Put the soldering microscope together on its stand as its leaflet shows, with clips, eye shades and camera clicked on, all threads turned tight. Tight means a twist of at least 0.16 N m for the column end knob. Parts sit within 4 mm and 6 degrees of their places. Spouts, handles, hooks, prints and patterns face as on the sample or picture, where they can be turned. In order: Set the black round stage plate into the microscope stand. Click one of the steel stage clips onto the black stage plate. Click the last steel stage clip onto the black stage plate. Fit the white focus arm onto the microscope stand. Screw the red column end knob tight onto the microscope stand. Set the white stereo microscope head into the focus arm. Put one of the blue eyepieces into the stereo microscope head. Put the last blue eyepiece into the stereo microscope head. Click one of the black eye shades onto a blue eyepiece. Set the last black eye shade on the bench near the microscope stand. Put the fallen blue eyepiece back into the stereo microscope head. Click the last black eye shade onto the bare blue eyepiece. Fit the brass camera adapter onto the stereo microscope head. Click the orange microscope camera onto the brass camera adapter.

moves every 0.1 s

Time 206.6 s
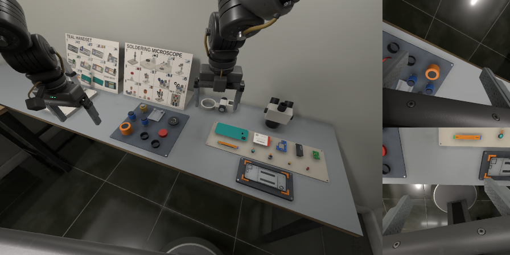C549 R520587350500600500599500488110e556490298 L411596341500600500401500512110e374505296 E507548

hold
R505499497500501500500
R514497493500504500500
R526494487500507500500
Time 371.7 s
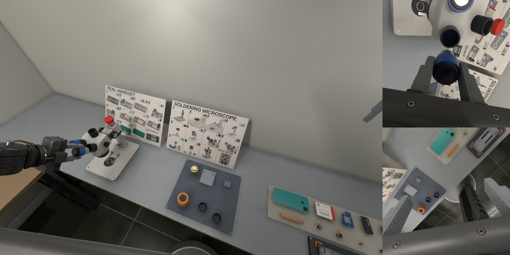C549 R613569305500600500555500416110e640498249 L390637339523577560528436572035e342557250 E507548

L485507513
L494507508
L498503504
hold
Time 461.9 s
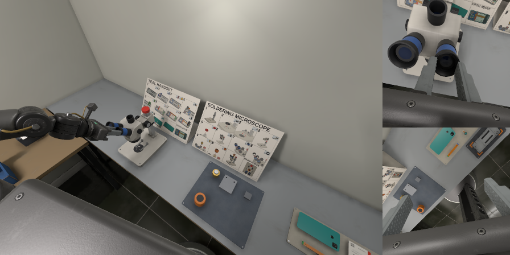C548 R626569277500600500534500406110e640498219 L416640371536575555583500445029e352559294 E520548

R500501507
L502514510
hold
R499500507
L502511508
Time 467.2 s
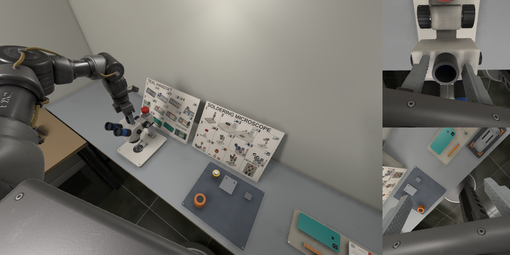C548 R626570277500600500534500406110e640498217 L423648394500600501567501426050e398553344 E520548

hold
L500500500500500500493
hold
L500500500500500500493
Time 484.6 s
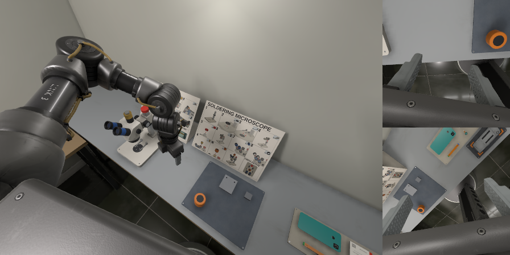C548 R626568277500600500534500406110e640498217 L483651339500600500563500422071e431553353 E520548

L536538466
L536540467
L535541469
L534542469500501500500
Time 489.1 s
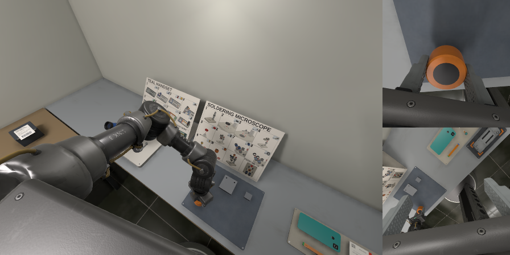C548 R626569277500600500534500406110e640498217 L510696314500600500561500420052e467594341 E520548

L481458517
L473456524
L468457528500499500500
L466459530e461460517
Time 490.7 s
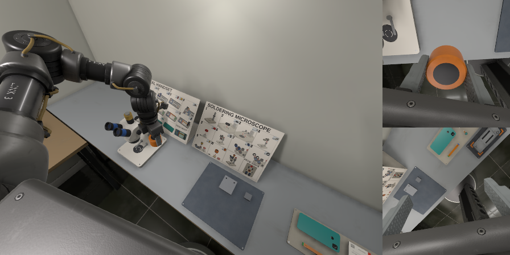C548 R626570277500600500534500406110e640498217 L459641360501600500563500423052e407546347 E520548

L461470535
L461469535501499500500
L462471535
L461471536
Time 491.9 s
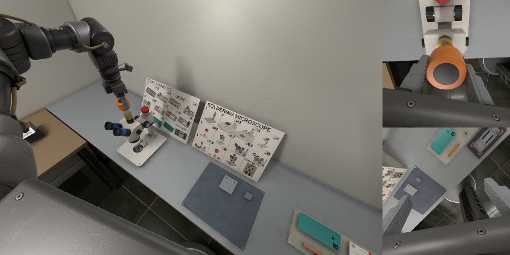C548 R626569277500600500534500406110e640498217 L422621393501600501565500424052e395535340 E520548

hold
hold
hold
hold
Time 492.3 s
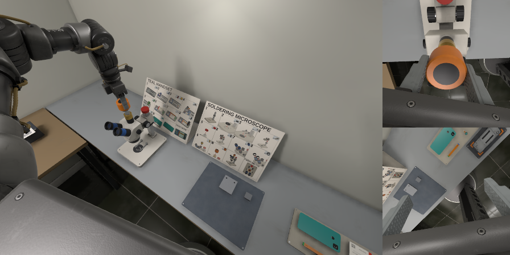C548 R626569277500600500534500406110e640498217 L422621394501600502565501424052e396536340 E520548

hold
hold
L501499499
hold
hold
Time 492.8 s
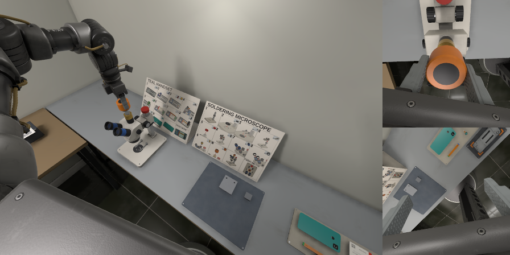C548 R626569277500600500534500406110e640498217 L423621394501600502565501424052e396536340 E520548

hold
L500506500
L500512500
L499516500
L500513501500500499500
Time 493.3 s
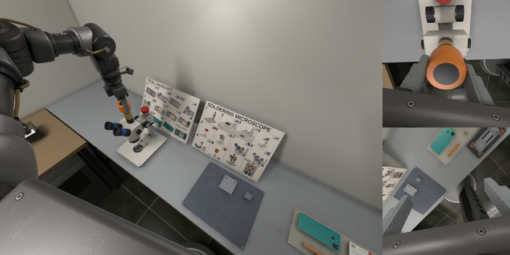C548 R626569277500600500534500406110e640498217 L423625394501600501565501424052e396538341 E520548

L500511501
L500508500
L500505499
hold
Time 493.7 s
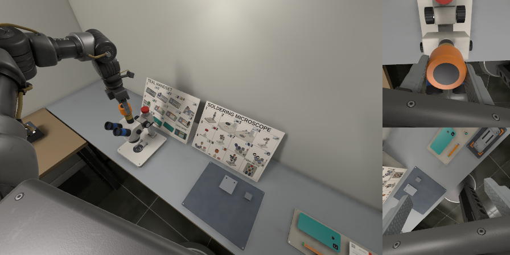C548 R626569277500600500534500406110e640498217 L422629394502600501565500424052e396540341 E520548

hold
L500499500
hold
L500500500
L500502500
L500503500500500500511
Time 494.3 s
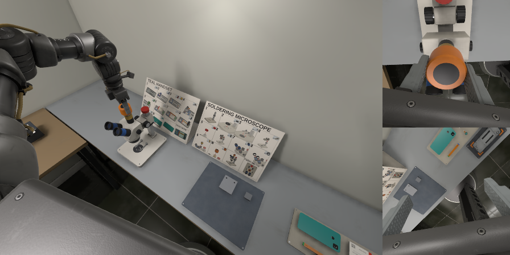C548 R626569277500600500534500406110e640498217 L422629394502600501565500424052e396540341 E520548

hold
hold
hold
L500495499
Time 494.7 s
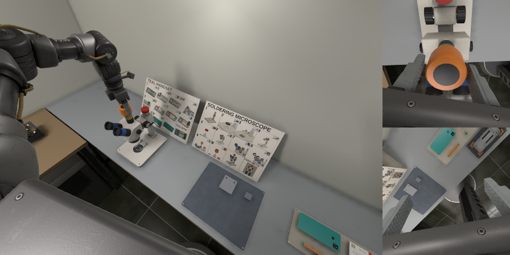C548 R626569277500600500534500406110e640498217 L422629394502600501565500424063e396541341 E520548

L500487499
L500480499500500501500
L500478499
L500483499499500501500
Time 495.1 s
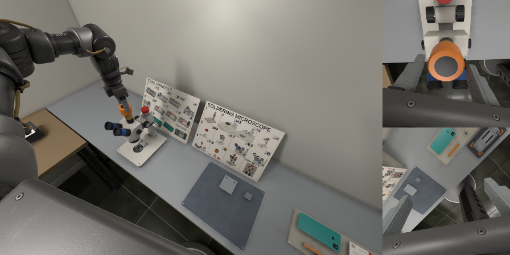C548 R626569277500600500534500406110e640498217 L422625394501600501565500424063e396538340 E520548

L500491500
hold
hold
L500500500500500500466
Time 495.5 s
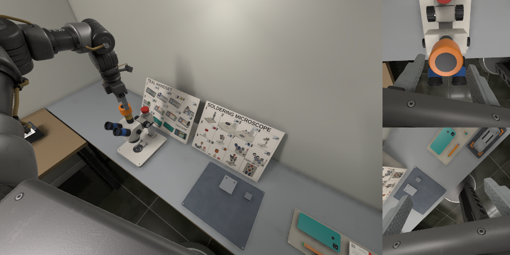C548 R626569277500600500534500406110e640498217 L422621394500600501565500424063e396536340 E520548

hold
hold
hold
hold
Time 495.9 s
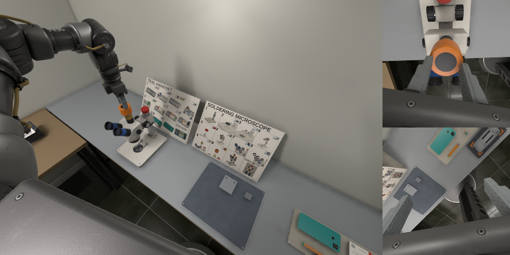C548 R626569277500600500534500406110e640498217 L422621394500600501565500424033e396536341 E520548

hold
L500503500
L500507500
L500511500
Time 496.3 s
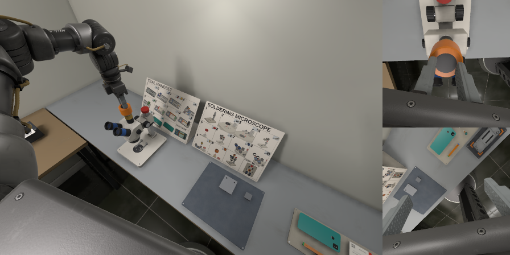C548 R626569277500600500534500406110e640498217 L422622394500600501565500424029e396537341 E520548

L500512500
L499514500
L499517500
L499518501
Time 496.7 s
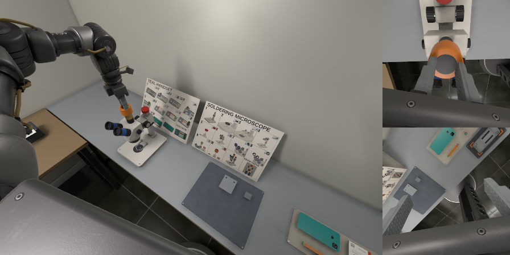C548 R626570277500600500534500406110e640498218 L422623395500600502565501424029e396538342 E520548

L499519501
hold
hold
L499512500
L499506500
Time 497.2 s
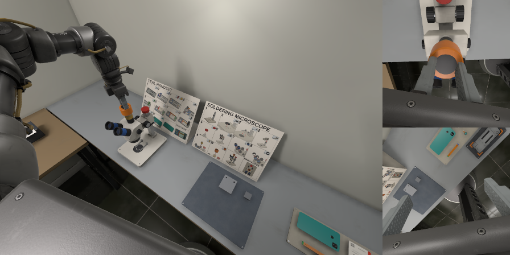C548 R626570277500600500534500406110e640498218 L422623395500600502565501424029e396538343 E520548

L499499500
L500493499
L500492499
hold
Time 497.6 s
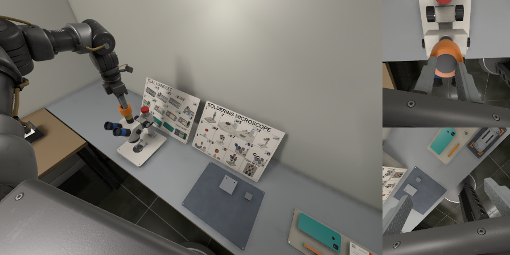C548 R626569277500600499534499406110e640498216 L423622393501600501565500424029e396537340 E520548

hold
hold
hold
hold
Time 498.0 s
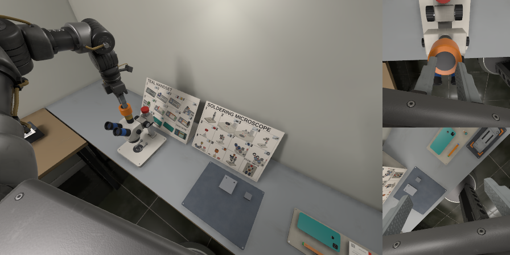C548 R626569277500600500534500406110e640498217 L422621394500600501565500424029e396537341 E520548

hold
L499501500
hold
hold
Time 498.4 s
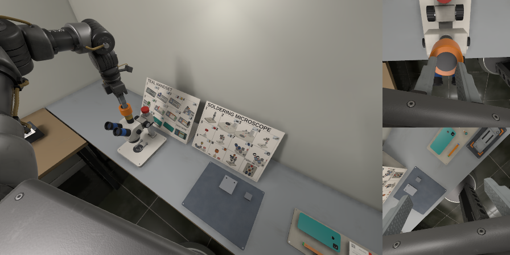C548 R626569277500600500534500406110e640498217 L422621394500600501565500424029e396537340 E520548

hold
hold
L500489500
L501478499500500500540
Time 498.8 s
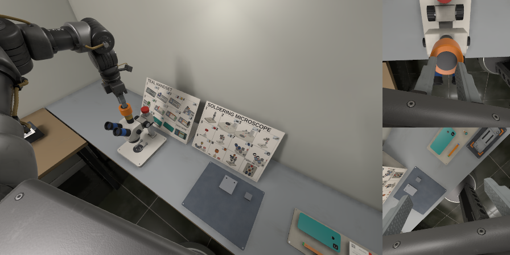C548 R626569277500600500534500406110e640498217 L422619394501600501565500424029e396536340 E520548

L506473496500500500540e501482496
L514477491500500500540e503480496
L526485484500500500540e504481497
L538492477500500500531e505488499
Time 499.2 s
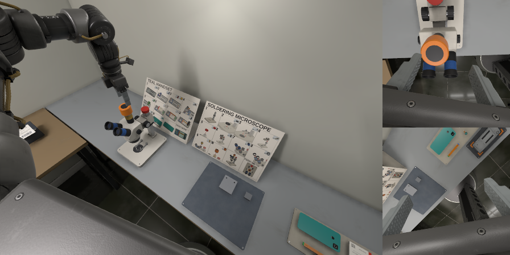C548 R626569277500600500534500406110e640498217 L427612391501600501565500424073e397529339 E520548

L546494473e508490501
L548493472e514485502
L542490475e515483502
L535490479
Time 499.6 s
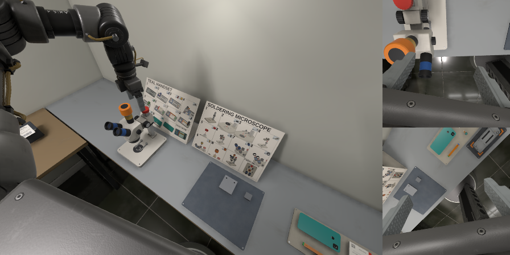C548 R626569277500600500534500406110e640498217 L445609380500600501565501424090e401524339 E520548

L527491483
L520493488
L510496494
L504499498
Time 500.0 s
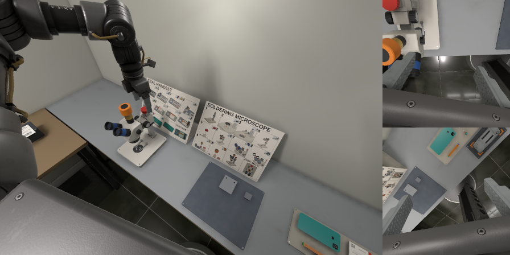C548 R626570277500600500534500406110e640498217 L452607376500600501565501424090e404522340 E520548

hold
hold
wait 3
L500499499
hold
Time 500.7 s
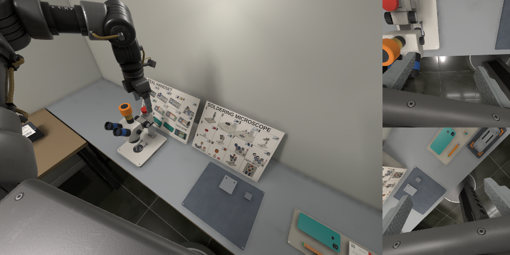C548 R626569277500600500534500406110e640498217 L452607376501600501565500424090e404522340 E520548

hold
hold
hold
hold
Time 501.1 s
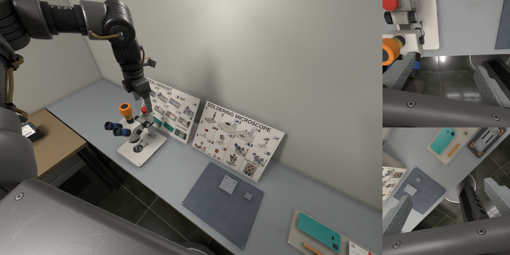C548 R626569277500600500534500406110e640498217 L452606376501600501565500424090e404522340 E520548

hold
hold
hold
hold
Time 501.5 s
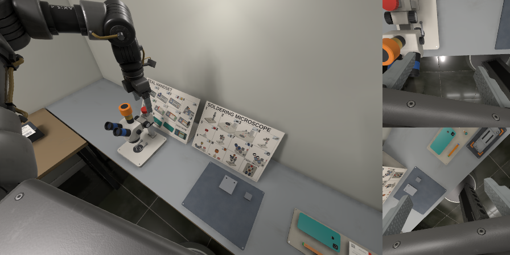C548 R626569277500600500534500406110e640498217 L452607376501600501565500424090e404522340 E520548

done
